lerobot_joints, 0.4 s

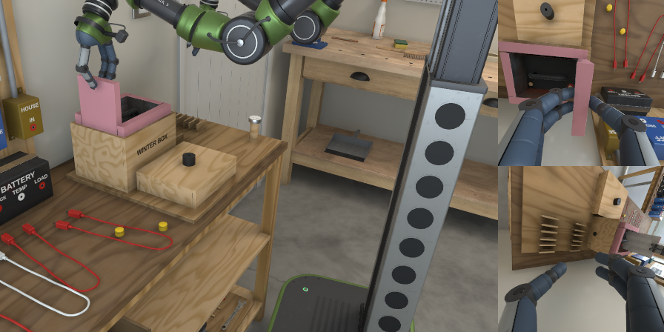R joints 7 26 89 1 -106 -102, 633 -198 271, 7 64 -77, -18 77 62, 41, tips 0 -30 145, 12 29 147, -12 29 146. L joints -2 37 74 -41 -102 -110, 683 270 284, 0 1 -100, 17 99 1, 15, tips 0 17 145, 12 -16 146, -12 -16 146. Torso joints 753. Base. Camera 70 1191 642, 22 -86 -47, -96 -28 7
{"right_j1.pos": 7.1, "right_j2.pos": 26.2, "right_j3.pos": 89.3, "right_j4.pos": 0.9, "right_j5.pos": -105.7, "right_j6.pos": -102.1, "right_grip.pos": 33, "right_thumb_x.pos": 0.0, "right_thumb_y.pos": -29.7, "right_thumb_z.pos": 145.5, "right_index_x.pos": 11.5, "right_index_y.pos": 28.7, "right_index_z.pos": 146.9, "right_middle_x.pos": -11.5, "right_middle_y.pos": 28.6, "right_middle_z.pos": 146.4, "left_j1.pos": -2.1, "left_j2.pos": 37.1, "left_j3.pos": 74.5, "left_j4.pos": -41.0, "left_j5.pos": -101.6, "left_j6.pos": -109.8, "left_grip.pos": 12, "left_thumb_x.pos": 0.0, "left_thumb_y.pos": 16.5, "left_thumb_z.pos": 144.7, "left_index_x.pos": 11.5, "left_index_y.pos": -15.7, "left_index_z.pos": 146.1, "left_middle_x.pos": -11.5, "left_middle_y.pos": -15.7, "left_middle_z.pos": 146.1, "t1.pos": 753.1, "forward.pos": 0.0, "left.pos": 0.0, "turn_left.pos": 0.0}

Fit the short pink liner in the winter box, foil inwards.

{"right_j1.pos": 7.1, "right_j2.pos": 26.2, "right_j3.pos": 89.3, "right_j4.pos": 0.9, "right_j5.pos": -105.7, "right_j6.pos": -102.1, "right_grip.pos": 33, "right_thumb_x.pos": 0.0, "right_thumb_y.pos": -29.6, "right_thumb_z.pos": 145.4, "right_index_x.pos": 11.5, "right_index_y.pos": 28.8, "right_index_z.pos": 146.9, "right_middle_x.pos": -11.5, "right_middle_y.pos": 28.7, "right_middle_z.pos": 146.3, "left_j1.pos": -2.1, "left_j2.pos": 36.8, "left_j3.pos": 73.7, "left_j4.pos": -40.9, "left_j5.pos": -100.8, "left_j6.pos": -109.0, "left_grip.pos": 0, "left_thumb_x.pos": 0.0, "left_thumb_y.pos": 5.6, "left_thumb_z.pos": 140.6, "left_index_x.pos": 11.5, "left_index_y.pos": -6.3, "left_index_z.pos": 142.8, "left_middle_x.pos": -11.5, "left_middle_y.pos": -6.3, "left_middle_z.pos": 142.8, "t1.pos": 753.1, "forward.pos": 0.1, "left.pos": -0.1, "turn_left.pos": 0.0}
